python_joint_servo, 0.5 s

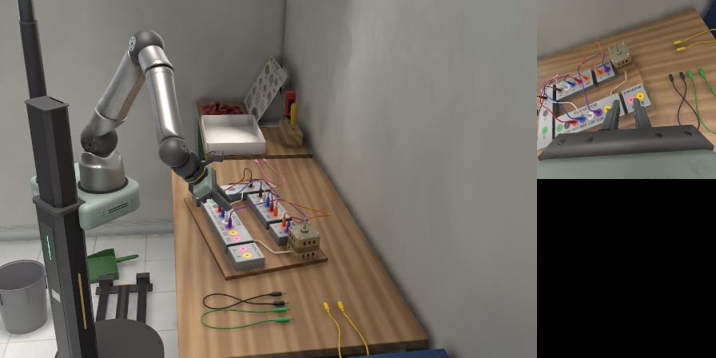R joints 67 28 -41 111 72 61 -102, 79 -532 1079, 56 -33 -76, -68 -71 -19, 23. Torso joints 580. Base. Camera -917 -1447 1805, 71 55 -43, 63 -77 5
arm.servo_j([1.174, 0.482, -0.723, 1.941, 1.255, 1.062, -1.779])
arm.gripper.move(0.023)
torso.move(0.580)
base.move(0.000, 0.000, 0.000)

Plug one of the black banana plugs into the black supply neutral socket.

arm.servo_j([1.221, 0.622, -0.723, 1.806, 1.364, 1.110, -1.132])
